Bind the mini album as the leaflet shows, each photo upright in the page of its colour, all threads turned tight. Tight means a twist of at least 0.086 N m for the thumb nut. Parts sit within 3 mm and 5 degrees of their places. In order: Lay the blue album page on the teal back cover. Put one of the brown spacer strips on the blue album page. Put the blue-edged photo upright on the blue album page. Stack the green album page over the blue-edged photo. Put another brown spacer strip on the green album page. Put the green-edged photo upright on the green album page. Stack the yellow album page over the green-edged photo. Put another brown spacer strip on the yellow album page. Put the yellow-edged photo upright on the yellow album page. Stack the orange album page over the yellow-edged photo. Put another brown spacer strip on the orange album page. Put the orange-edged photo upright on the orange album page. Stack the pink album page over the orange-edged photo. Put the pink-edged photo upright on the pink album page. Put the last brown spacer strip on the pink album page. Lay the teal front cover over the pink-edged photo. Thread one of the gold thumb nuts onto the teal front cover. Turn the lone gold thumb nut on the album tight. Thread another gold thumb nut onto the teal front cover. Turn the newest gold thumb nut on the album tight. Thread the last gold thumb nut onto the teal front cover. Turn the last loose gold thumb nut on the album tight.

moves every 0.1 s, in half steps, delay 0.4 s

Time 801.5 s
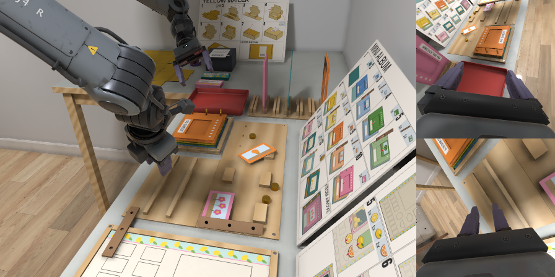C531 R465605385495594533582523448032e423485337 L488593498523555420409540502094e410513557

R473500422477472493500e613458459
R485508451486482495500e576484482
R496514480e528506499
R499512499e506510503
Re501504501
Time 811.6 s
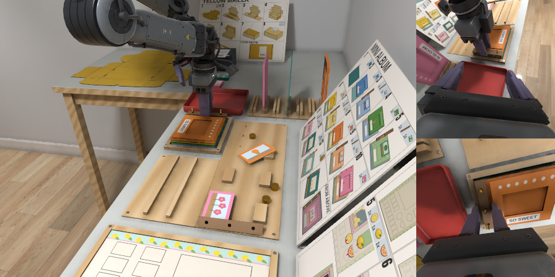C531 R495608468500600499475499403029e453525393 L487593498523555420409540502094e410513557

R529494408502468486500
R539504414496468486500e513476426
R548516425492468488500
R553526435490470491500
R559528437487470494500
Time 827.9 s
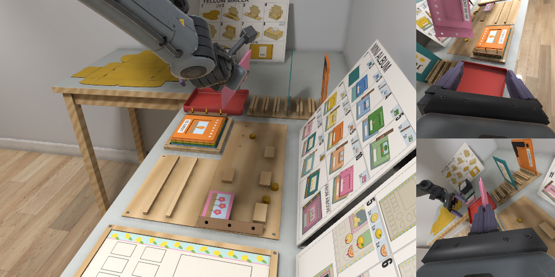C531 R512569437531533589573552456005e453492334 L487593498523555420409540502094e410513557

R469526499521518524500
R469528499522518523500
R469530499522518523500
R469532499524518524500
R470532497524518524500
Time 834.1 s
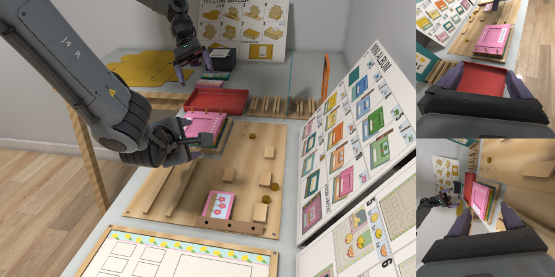C531 R487600408524552582530576443066e446490333 L487593498523555420409540502094e410513557

R517508445455456487500
R518506444455456487500
R521506444457456488500
R520506445457456488500
R521504444457456488500
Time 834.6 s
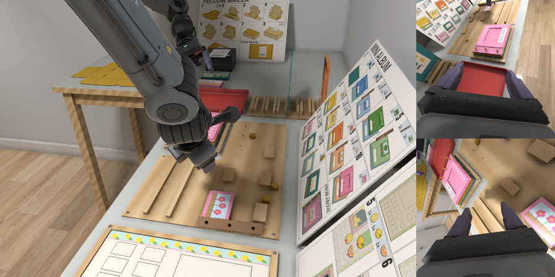C531 R492602394502580560564545438066e466478326 L488593498523555420409540502094e410513557

R523504445457458488500
R521508449460460488500
R518514459467468492500
R510516477480482495500
R504516493
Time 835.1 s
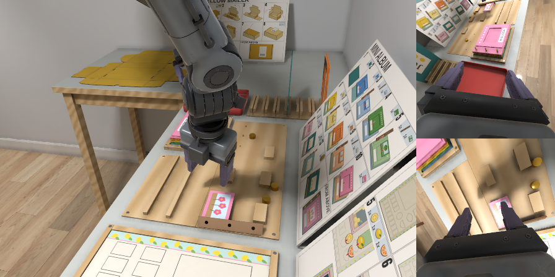C531 R498604378496598521590512459066e477474327 L487593498523555420409540502094e410513557

R500512500
hold
hold
hold
hold
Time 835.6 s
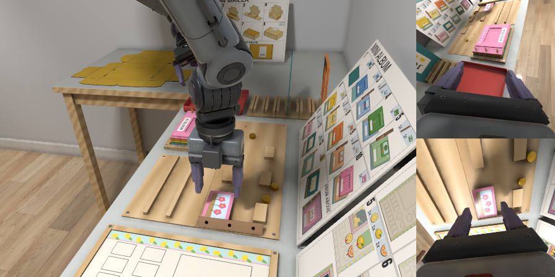C531 R501607371500600501597500477066e477478329 L487593498523555420409540502094e410513557

R499510499e489512503
R499520499
R497526500
R501528499499500499500
R501524499
R500516500
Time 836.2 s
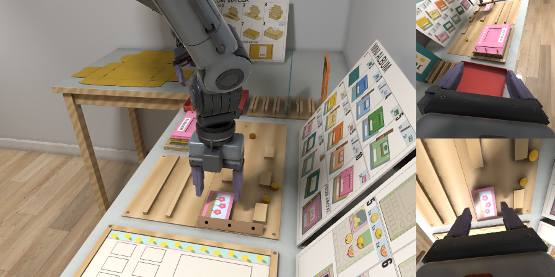C531 R500610371500600501597501476066e476480330 L487593498523555420409540502094e410513557

R500512500
R499510499
R500506500
hold
hold
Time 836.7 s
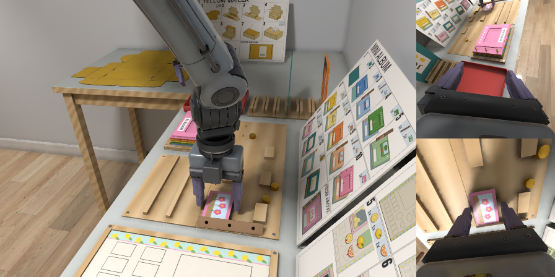C531 R501616371500600500597500477066e474485332 L488593498523555420409540502094e410513557

R500500500500500500497
hold
hold
R500500500500500500497
hold
R500500500500500500497
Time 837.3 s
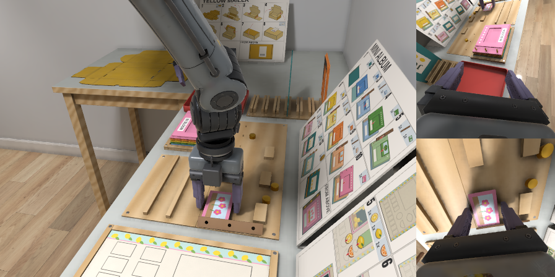C531 R501616371500600500597500477063e474486332 L487593498523555420409540502094e410513557

hold
R500500500500500500497
hold
R500500500500500500497
hold
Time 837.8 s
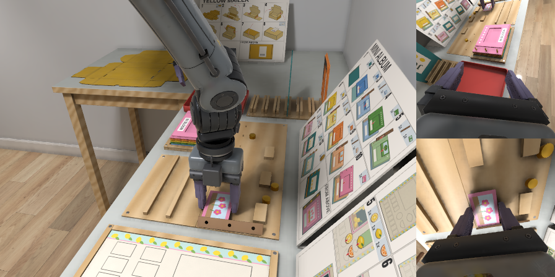C531 R501616371500600500597500477054e474486332 L487593498523555420409540502094e410513557

R500500500500500500497
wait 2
R500498503
R502498507
R503498511
R502496513
R502484513
R502470513
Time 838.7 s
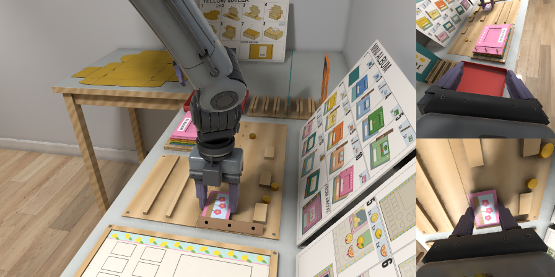C531 R501616371500600500597500477053e474486333 L487593498523555420409540502094e410513557

R500462527
R495462547
R490474574
R485486594500502500500
R481492604e485560538
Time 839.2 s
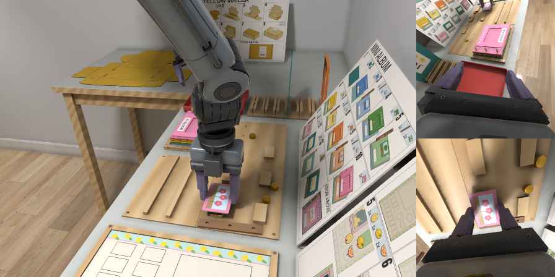C531 R501611375500600500597500476053e476483331 L488593498523555420409540502094e410513557

R483494606e484564545
R484492601e489562552
R483492603
R483492603
R484492604
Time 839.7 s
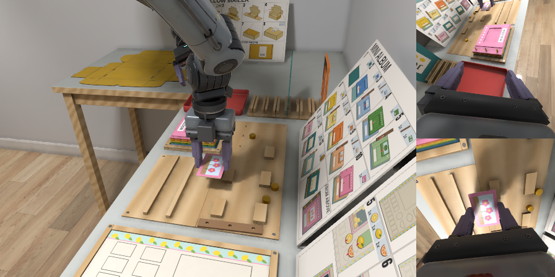C531 R498606398500600500597500476053e473495339 L487593498523555420409540502094e410513557

R484492604499502501500e487558577
R483494603e483554582
R482496597e489546578
R486500584e495536568
R492510554e502518542
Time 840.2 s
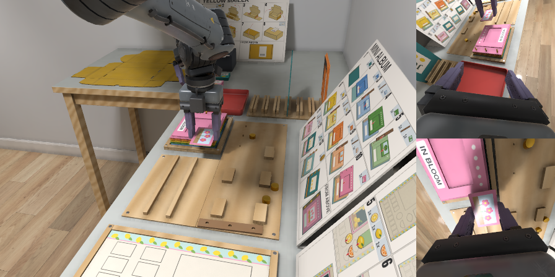C531 R493603426500600500597500476053e471511357 L488593498523555420409540502094e410513557

R497520519e509504514
R500520500
R501514499
R500508500
R500506500
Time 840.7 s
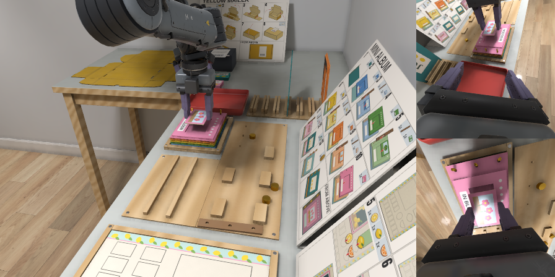C531 R489604447500600499597500475053e470518372 L487593498523555420409540502094e410513557

hold
hold
hold
hold
hold
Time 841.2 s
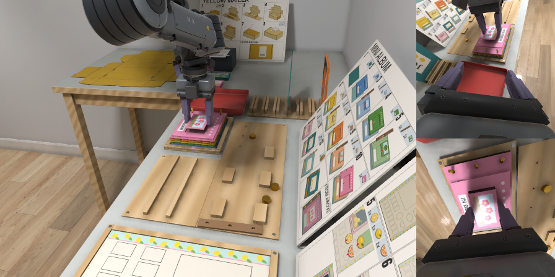C531 R489607447500600499597500475053e471518372 L487593498523555420409540502094e410513557

R500502500
R500504503500500497500
R500504503
R500504500
R499506499
R500506500
R500504500
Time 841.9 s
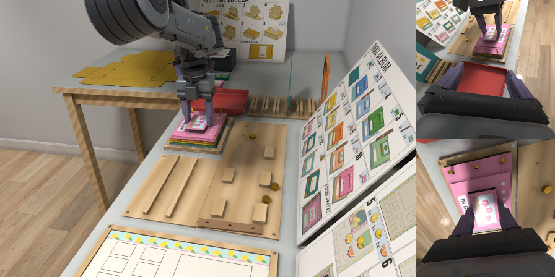C531 R489608448501600500597499475053e472518371 L487593498523555420409540502094e410513557

R500502500500500500509
hold
hold
hold
hold
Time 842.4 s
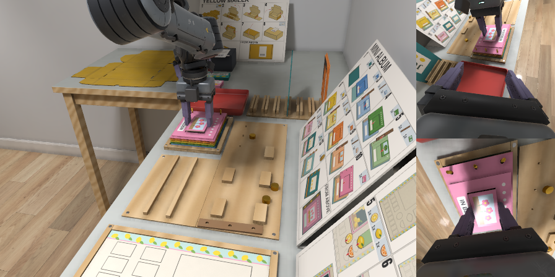C531 R489609447501600499597499475053e473518372 L487593498523555420409540502094e410513557

hold
R497482497501500501470
R495466490501504501500
R490472464501518499500
R484488440503530494500
R482496427504534493500e486456414
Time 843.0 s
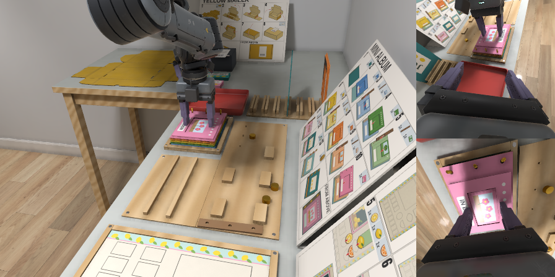C531 R489608447500600500597500475062e472518371 L488593498523555420409540502094e410513557

R485498424507536493500e487450416
R487498424507538493500
R493494421505536494500
R498490418505536497500
R504490415506536500500
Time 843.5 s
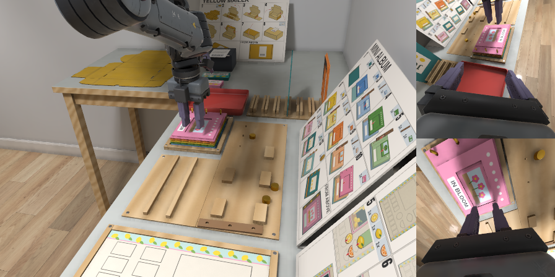C531 R485604430506600503585497447032e467509353 L487593498523555420409540502094e410513557

R511488413506536500500
R515486411503538500500e497438452
R519486413503538503500e501440457
R524488414503536503500
R527492416502536504500
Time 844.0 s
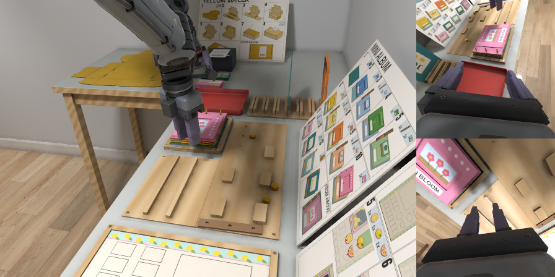C531 R486601409509599505564498423032e467493336 L487593498523555420409540502094e410513557

R527496419500536506500
R531500423500536506500
R533504427500538506500
R532510432499538507500
R529514435497536506500
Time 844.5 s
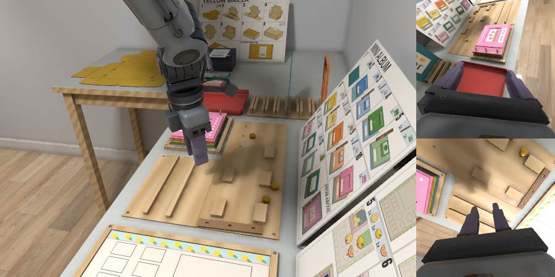C531 R492598386507600504533502406032e470477327 L488593498523555420409540502094e410513557

R532518437497536506500
R531522442497536506500e492516506
R527526452497532506500
R518530462499526504500
R513526479499514501500
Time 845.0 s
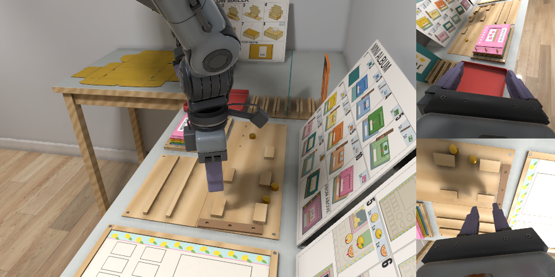C531 R501601367502600502498502400032e473472325 L487593498523555420409540502094e410513557

R504520493
R500512500
R500504500500500500500
hold
R500500500
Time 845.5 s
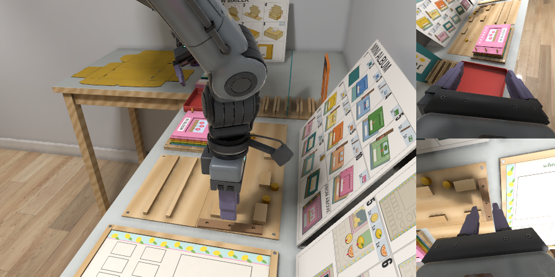C531 R506608359500600500479500402032e471479328 L488593498523555420409540502094e411513557

hold
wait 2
R500510500
R500522497501500499500
R499528499503500497500
R497528497
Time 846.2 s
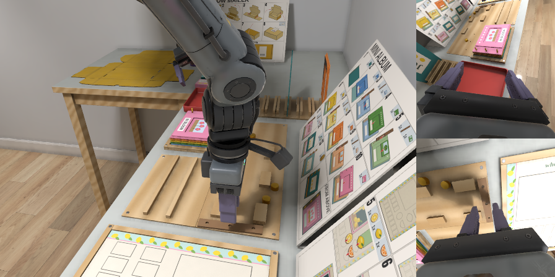C531 R506609358500600500479500402032e471479328 L488593498523555420409540502094e411513557

R500524497501500499500
R500518500
R500514500
R500510500
R500506500
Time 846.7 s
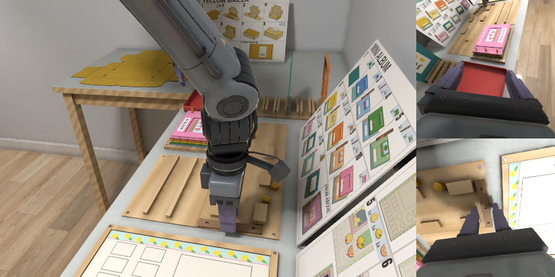C531 R506616358501600502479502402032e469485331 L487593498523555420409540502094e411513557

hold
R500500500
R500500500500500500495
R500500500
R500500500500500500495
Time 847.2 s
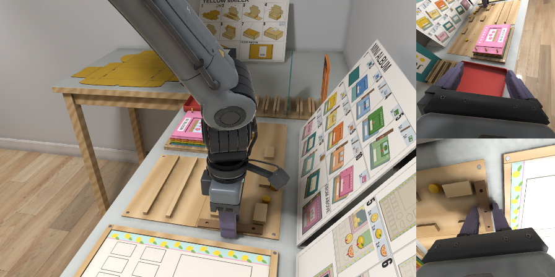C531 R506618358501600502479502402032e469487332 L487593498523555420409540502094e411513557

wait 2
R500500500500500500495
hold
R500500500500500500495
R500500500500500500495
R501500501500500500495
hold
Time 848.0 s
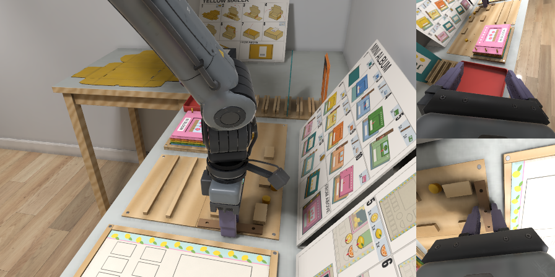C531 R506618358501600502479502402027e469487332 L487593498523555420409540502094e411513557

hold
R502500504501500501495
hold
R502500504501500499495
R502500504501500499504
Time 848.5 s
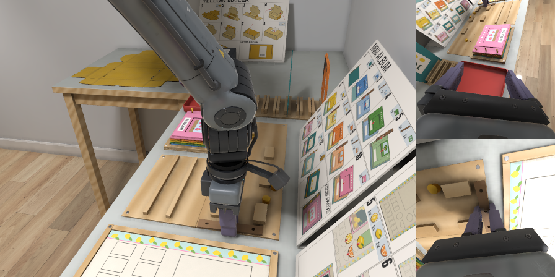C531 R506618357501600502479502402020e469487332 L487593498523555420409540502094e411513557

hold
hold
R500484506
R502468510
R500460518
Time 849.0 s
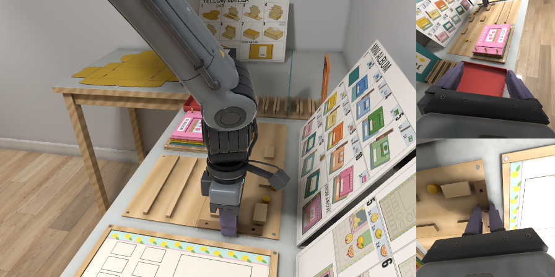C531 R506618357501600502479502402019e469487332 L487593498523555420409540502094e411513557

R496460540499500501500
R494472573
R491484597496502502500
R490490607496502502500e489552530
R490490607496502502500
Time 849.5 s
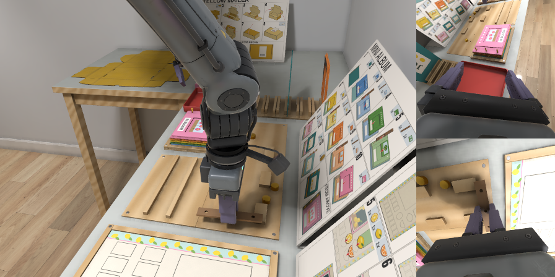C531 R505610363501600502479502402019e470481329 L487593498523555420409540502094e411513557

R489490605496500502500
R490492607496500502500
R491492605496502502500
R491490605496502502500
R490490607496502502500e494566578
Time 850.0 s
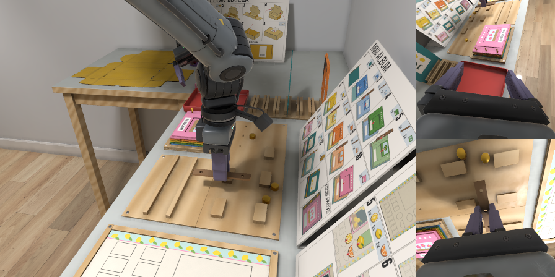C531 R502606391500600498478498402019e469494337 L487593498523555420409540502094e410513557

R490490607496500502500e492564587
R489492605496500502500e494560594
R490492604494502500500e493554601
R490490607494502500500
R490490607496500502500
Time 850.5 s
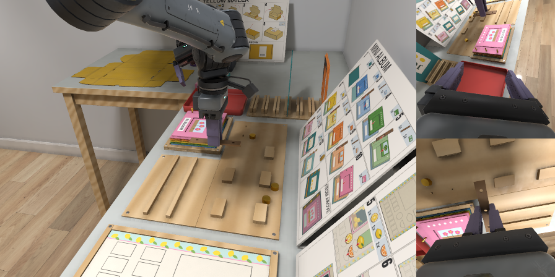C531 R499604420498600494477494403019e468511357 L487593498523555420409540502094e410513557

R491490605496500502500e482530610
R489490605496502502500e480522606
R487494604496502502500e498512595
R492498592
R496508558497500500500
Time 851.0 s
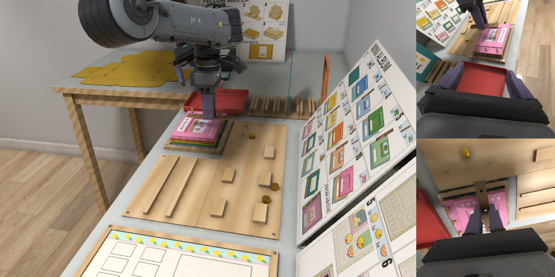C531 R497601449497599490476489403019e464523386 L488593498523555420409540502094e410513557

R498518520
R499520501
R500516497
R501510499
R500506500
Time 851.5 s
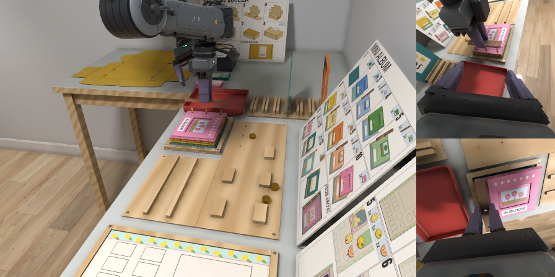C531 R494602468497599486476486404019e468524403 L487593498523555420409540502094e410513557

hold
hold
hold
hold
hold
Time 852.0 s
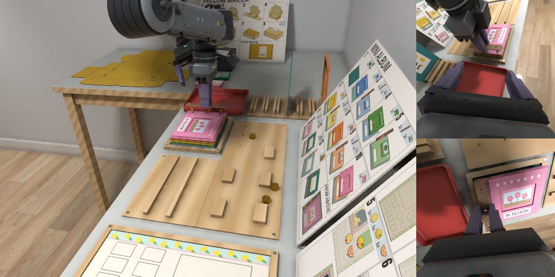C531 R494605468496599487475486404019e470524402 L487593498523555420409540502094e410513557

R500500500501500499490
R500502500
R500506500503500500500
R500508500504502498500
R500508497
R500508500503500497500
R501508501
R500508500
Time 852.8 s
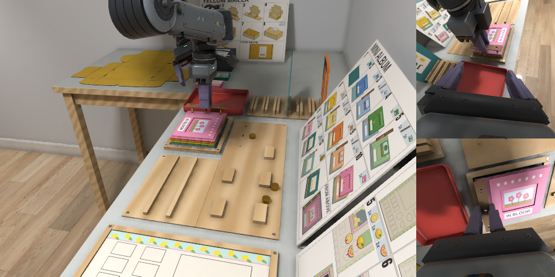C531 R494606468498599489475488404019e472524400 L488593498523555420409540502094e410513557

R500508500
R500508500
R500506500501500501510
hold
R500500500500500500500
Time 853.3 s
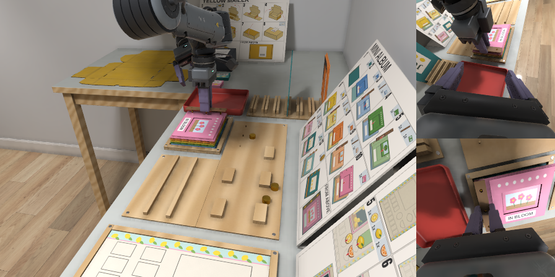C531 R494608468499599490475490404019e474523398 L487593498523555420409540502094e410513557

hold
R500500500
hold
hold
R500482500
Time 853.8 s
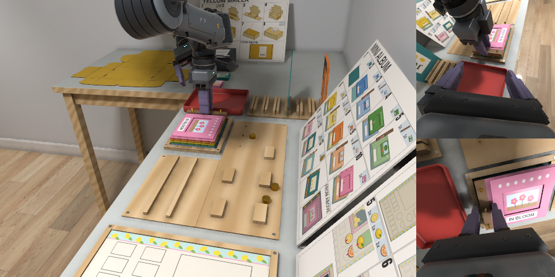C531 R494609468498600490475490404029e475523398 L487593498523555420409540502094e410513557

R503462500500498500489
R519444503503486497500
R540434509505472494500
R564438512508460491500e506498511
R577446516509450490500e520496502
R584448517509446487500e538490494
R585450520512444487500e559484488
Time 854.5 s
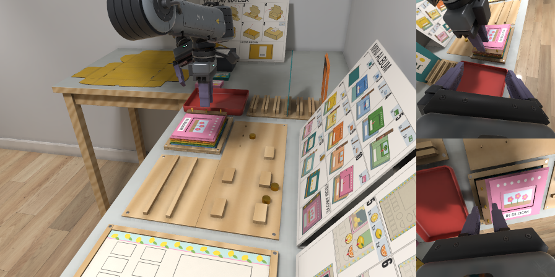C531 R497600469501600492482492402024e471524399 L487593498523555420409540502094e410513557

R587452519512444487500
R586454518512444487500
R586456521512442487500
R585462520512442487500
R585466520514442488500
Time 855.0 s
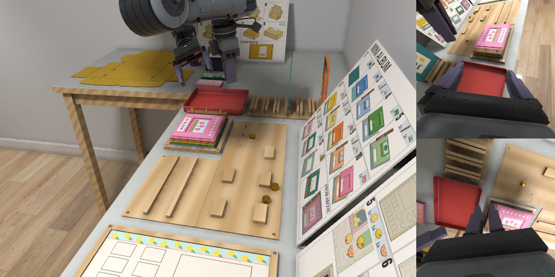C531 R521583474514599507535502406018e483520397 L488593498523555420409540502094e410513557

R583468518514444488500
R585470520512444487500
R579474520511444488500
R570478518511450491500
R553484513510460492500
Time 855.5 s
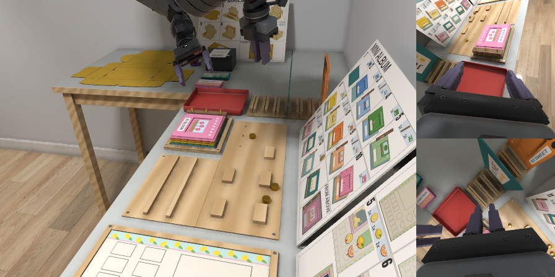C531 R542574479516595525576504435018e504509391 L487593498523555420409540502094e410513557

R529492507505478494500
R509498502
hold
hold
hold
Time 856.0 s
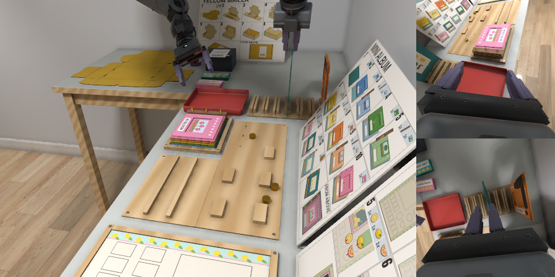C531 R561568484510591541597500475018e515500392 L488593498523555420409540502094e410513557

R500514500
R500528500
R497536500
R499538499
R500536500
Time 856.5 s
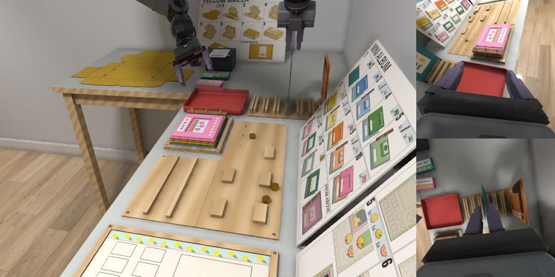C531 R561569484511591541597500475018e514500392 L488593498523555420409540502094e410513557

R500528500
R500514500
hold
hold
R500500500501500499482
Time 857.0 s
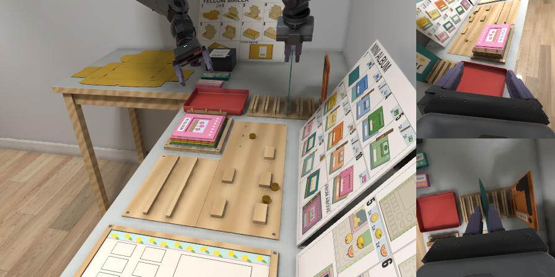C531 R561578484510591541597500475018e513502394 L487593498523555420409540502094e410513557

hold
hold
hold
hold
hold
R501500499
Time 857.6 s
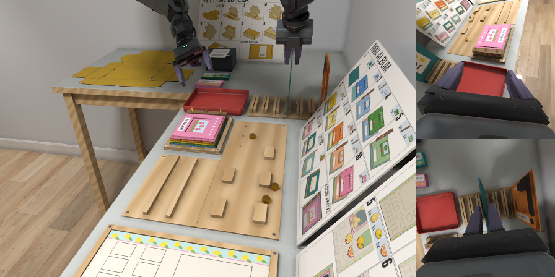C531 R561579484511590541597499475011e513502393 L487593498523555420409540502094e410513557

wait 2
R500478497e498500496
R498458487e499498483
R490458454
R480470418
R471478398
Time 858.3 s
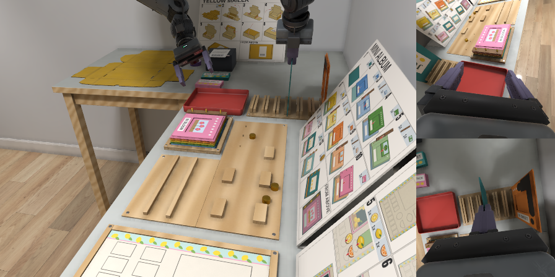C531 R561576483511590541597500475002e512502393 L487593498523555420409540502094e410513557

R471480398
R471482401500500503500
R469484405503504503500e463474410
R461488433512512508500e453482420
R453494463521518513500
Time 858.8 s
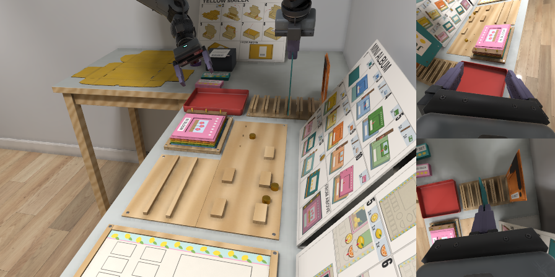C531 R555568462512590541597499475002e508499371 L487593498523555420409540502094e410513557

R454496485525522514500
R456498492526524513500
R456500495526524516500
R455500497526522516500
R456500495526524513500
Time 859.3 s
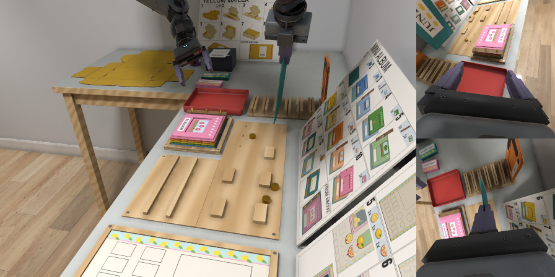C531 R545566447510585551593511464002e496494350 L487593498523555420409540502094e410513557

R454502494525524514500
R456504492526524516500
R459506495528524514500
R457510494525524514500e433506485
R456512492525524514500
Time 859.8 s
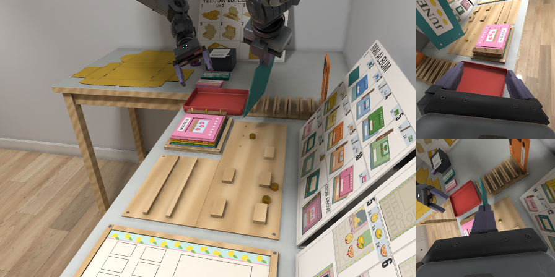C531 R531566445512571570578537449002e482492340 L487593498523555420409540502094e410513557

R457514494525524514500
R457516494526524516500
R459518492528524514500
R457520491526522513500
R457522491525522514500
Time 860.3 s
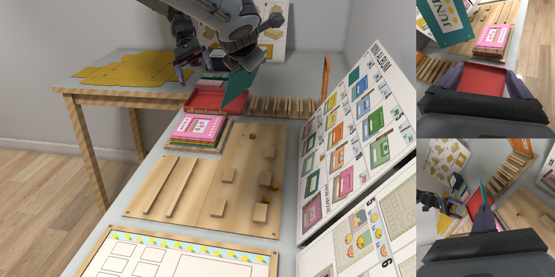C531 R520568443520556580560558445002e464493336 L487593498523555420409540502094e410513557

R459526492525524514500
R457530491525524514500
R457530491526524516500
R458532489526524516500
R458534489525524514500
